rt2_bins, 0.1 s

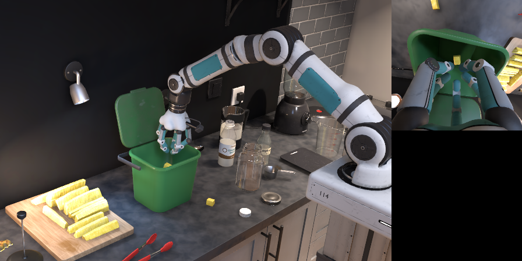R 117 -684 214, 1 -11 -99, 74 -66 8, 28, tips 0 -23 146, 19 -6 145, 11 14 146, -15 20 146, -20 -7 146. Camera 1300 530 1041, -67 -62 -41, -70 71 7

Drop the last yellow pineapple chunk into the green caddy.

0 117 141 134 128 128 121 171 128 125 128 131 127 128 129 130 128 126 131 128 126 127 128
